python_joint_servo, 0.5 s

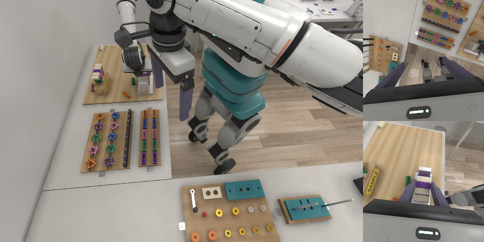R joints 105 31 -121 105 -80 102 5, 365 -279 938, -27 -54 -80, -90 44 0, 49. L joints 127 30 -99 94 -58 98 -117, 422 123 1168, 0 0 -100, 0 -100 0, 128. Torso joints 386. Base. Camera 572 408 1532, -31 -47 -83, -85 52 2
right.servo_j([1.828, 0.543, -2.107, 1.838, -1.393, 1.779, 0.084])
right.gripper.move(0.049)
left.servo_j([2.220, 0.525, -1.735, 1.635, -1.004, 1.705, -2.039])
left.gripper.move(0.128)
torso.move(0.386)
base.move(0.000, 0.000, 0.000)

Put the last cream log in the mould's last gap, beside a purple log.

right.servo_j([1.853, 0.553, -2.095, 1.847, -1.376, 1.804, 0.077])
right.gripper.move(0.062)
left.servo_j([2.221, 0.525, -1.735, 1.636, -1.004, 1.705, -2.038])
